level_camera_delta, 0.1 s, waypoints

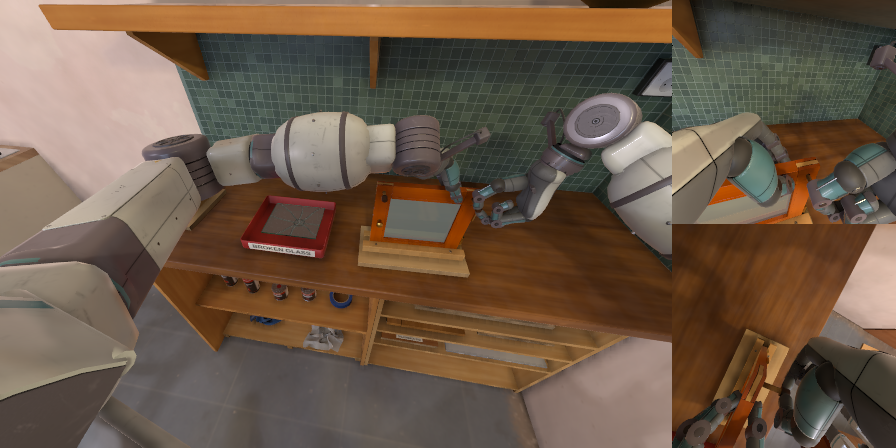R 329 379 442, -80 58 18, 54 81 -22, 0, tips 24 43 133, 28 70 135, 9 56 79. L 300 366 503, 58 81 -7, -13 0 -99, 13, tips 22 -41 153, 30 -74 155, 7 -75 154. Base. Head 22 43. Camera 605, 0 69 73, 100 0 0

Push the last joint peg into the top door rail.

R500500510t506528483i506473481m500500500 L500508496499500501487t506453475i499534483m500518491 B500500500 E499500
